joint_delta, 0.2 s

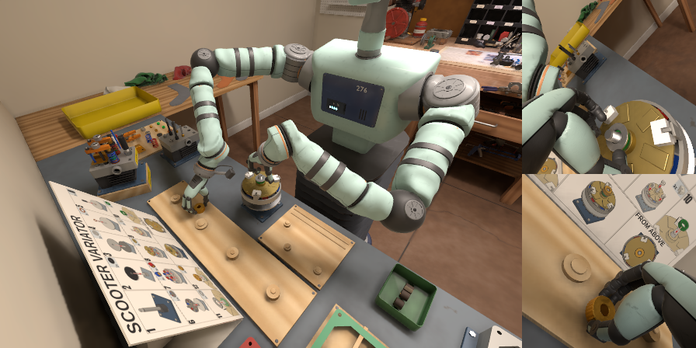R joints 95 58 -110 101 -150 55 -98, 569 -211 14, 0 0 -100, 100 -9 0, 27, tips 13 19 104, 20 59 105, 5 59 105. L joints 66 21 -45 102 99 -95 17, 416 -80 119, 0 0 -100, 0 100 0, 27, tips 13 -12 91, 13 -67 92, 5 -37 62. Torso joints 230. Base. Camera 770 292 580, -52 -54 -66, -70 71 -4

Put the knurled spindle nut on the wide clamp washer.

R512506500508510505492484t502522494i499491498m500488496 L524519508514535489521501t500501500i499499500m500500500 B500500500
